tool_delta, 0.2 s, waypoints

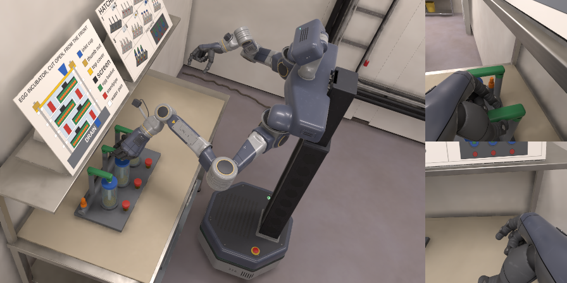R 145 1230 1497, -35 76 -54, -85 -1 53, 42, tips 15 7 125, 15 87 125, 6 43 74, -10 40 66, -22 39 59. L -144 1282 1026, -63 76 16, 26 1 97, 9, tips 15 -29 125, 15 -63 127, 6 -44 74, -10 -40 66, -21 -39 60. Base. Camera 2344, 13 75 65, 99 -17 0

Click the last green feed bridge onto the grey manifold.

R500500501501500499499t500500500i500500500m500501499r500500499l500500500 L499499503500500501491t501490497i502513496m500500497r500500498l500500498 B500500500
